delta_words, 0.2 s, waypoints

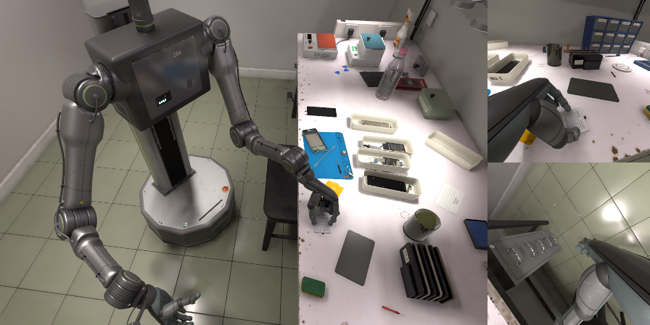R -144 939 178, 97 24 10, -20 94 -29, 114, tips 18 -44 125, 25 155 125, 5 154 126, -15 155 122, -37 148 100. L 278 890 463, -4 79 -61, -100 -1 6, 23, tips 19 -28 148, 18 -85 149, 8 -53 76, -12 -49 68, -26 -49 61. Camera 1658, -1 77 64, 100 1 0

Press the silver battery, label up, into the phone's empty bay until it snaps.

R right 0t499500500i500499500m500500500r500501500l499501498 L up 5 away 1 tipaway 0 close 15t500480495i502519495m500499499r499498499l500499499
